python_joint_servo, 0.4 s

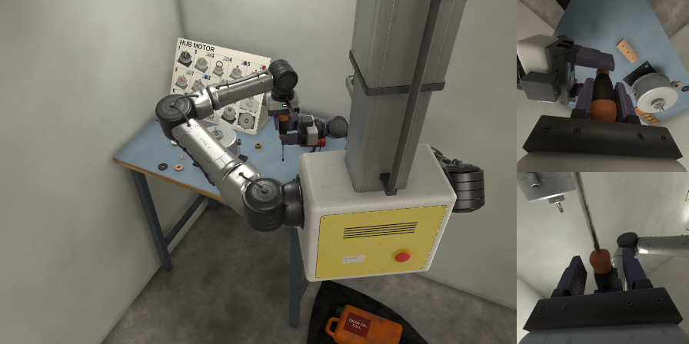R joints 51 17 -62 105 101 -28 -42, 450 143 1008, -3 100 0, -100 -3 0, 56. L joints 99 40 -86 115 101 -96 77, 450 145 1048, 0 0 -100, -2 100 0, 29. Torso joints 272. Base. Camera -668 272 1922, 72 -3 -69, -8 -100 -4
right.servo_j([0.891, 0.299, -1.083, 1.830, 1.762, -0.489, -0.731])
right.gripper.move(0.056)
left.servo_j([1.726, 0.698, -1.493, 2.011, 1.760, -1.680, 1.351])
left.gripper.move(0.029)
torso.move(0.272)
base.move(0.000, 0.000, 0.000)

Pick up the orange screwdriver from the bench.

right.servo_j([0.859, 0.366, -1.034, 1.877, 1.812, -0.529, -0.769])
left.gripper.move(0.024)
